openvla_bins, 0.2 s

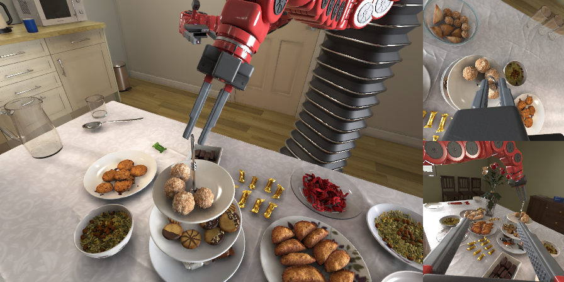R -16 -335 726, 36 62 -70, -93 17 -33, 80. L -27 -11 372, -41 89 20, -91 -39 -14, 16. Camera 1298, 3 -80 -59

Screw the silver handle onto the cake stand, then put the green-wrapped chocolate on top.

128 128 128 128 128 128 255 128 128 128 95 197 144 50
